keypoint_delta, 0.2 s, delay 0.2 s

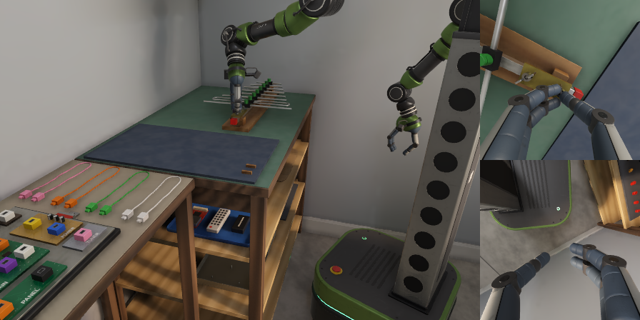R 648 586 1360, -9 99 8, -76 -12 64, 30, tips 0 -24 146, 12 23 147, -12 23 147. L -11 379 1253, 1 100 1, 8 1 -100, 0, tips 0 8 145, 12 -7 146, -12 -6 146. Base. Camera 1260, 0 42 91, 100 0 0

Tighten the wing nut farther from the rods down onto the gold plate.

R500500500496499503503500497t500500501 L502500502485499501510500495t500493496i500506498m500504498 B500500500
